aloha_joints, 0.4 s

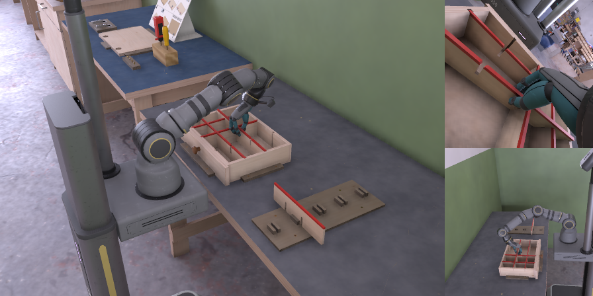R joints 2 63 44 62 -17 96 -140, 447 186 913, 2 0 -100, -100 8 -2, 1, tips 14 32 105, 21 45 106, 6 46 105. Torso joints 573. Base. Camera -289 -1119 1778, 38 76 -53, 88 -47 -4
[0.027, 1.106, 0.765, 1.080, -0.299, 1.675, -2.435, 0.02, 0.014, 0.032, 0.105, 0.021, 0.045, 0.106, 0.006, 0.046, 0.105, 0.573, 0.000, 0.000, 0.000]

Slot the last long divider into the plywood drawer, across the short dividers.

[0.024, 1.120, 0.760, 1.080, -0.305, 1.659, -2.439, 0.05, 0.013, 0.030, 0.105, 0.021, 0.047, 0.106, 0.006, 0.048, 0.105, 0.573, 0.000, 0.000, 0.000]
